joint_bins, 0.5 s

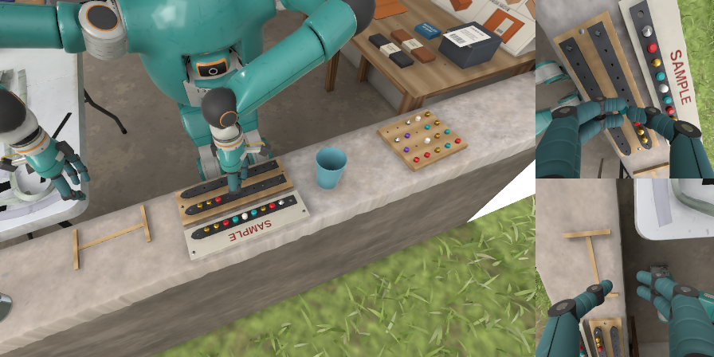R joints 90 117 -62 126 106 -77 -146, 381 -398 122, -1 1 -100, -100 0 1, 33, tips 0 -25 145, 12 24 146, -12 24 147. L joints 133 34 -96 92 -75 73 57, 478 -48 77, 0 1 -100, 91 -42 -1, 1, tips 0 11 130, 12 -7 131, -12 -8 131. Torso joints 334. Base. Camera 901 -101 679, -55 16 -82, 36 93 -5

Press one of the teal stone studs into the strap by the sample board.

128 128 128 128 128 128 128 66 128 128 128 128 128 128 128 128 128 120 101 126 101 124 126 129 0 128 128 128 128 128 128 128 128 128 128 128 128 128
